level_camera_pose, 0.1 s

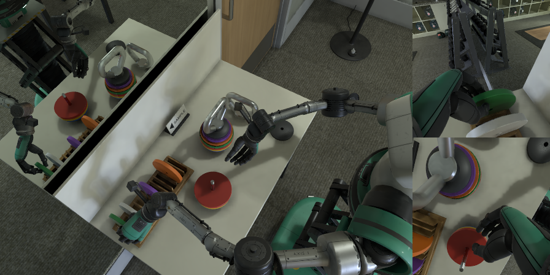R 46 1089 523, -67 57 -47, 35 81 47, 22, tips 15 28 124, 21 66 125, 4 65 125, -13 66 122, -27 67 110. L -314 1110 287, -45 86 26, 52 2 86, 14, tips 16 -34 123, 21 -61 124, 4 -65 125, -12 -65 121, -27 -66 109. Base. Camera 1240, -3 87 49, 100 4 0
R511772381433557453535581547022t500500500i500500500m500500500r500500500l500500500 L422778322455586526552502586014t500500500i500500500m500500500r500500500l500500500 B500500500

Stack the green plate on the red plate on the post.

Rm500499500 L420785322455585525552502586012t500497500i501501500m500501499r500503500l500503500
